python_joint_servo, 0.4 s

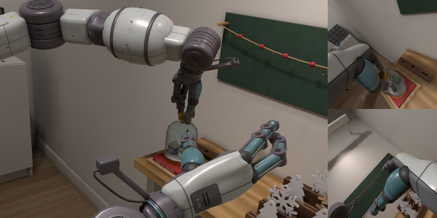R joints 60 53 -20 132 -11 -38 145, 741 -205 317, 65 75 12, 70 -65 30, 119, tips 21 -14 152, 30 130 154, 6 130 155. L joints 142 27 -105 75 76 -110 125, 894 218 177, 1 1 -100, -12 -99 -1, 24, tips 21 -27 153, 22 -88 155, 9 -54 93. Torso joints 287. Camera 409 -632 557, 41 84 -35, 91 -41 8
right.servo_j([1.053, 0.927, -0.347, 2.309, -0.183, -0.659, 2.523])
right.gripper.move(0.119)
right.move_thumb(0.021, -0.014, 0.152)
right.move_index(0.030, 0.130, 0.154)
right.move_middle(0.006, 0.130, 0.155)
left.servo_j([2.485, 0.466, -1.830, 1.304, 1.323, -1.915, 2.173])
left.gripper.move(0.024)
left.move_thumb(0.021, -0.027, 0.153)
left.move_index(0.022, -0.088, 0.155)
left.move_middle(0.009, -0.054, 0.093)
torso.move(0.287)

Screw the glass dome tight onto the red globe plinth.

right.servo_j([1.054, 0.928, -0.347, 2.310, -0.182, -0.658, 2.523])
left.servo_j([2.551, 0.303, -2.058, 1.035, 1.667, -1.998, 2.500])
left.gripper.move(0.023)
left.move_thumb(0.022, -0.027, 0.153)
left.move_middle(0.008, -0.054, 0.093)
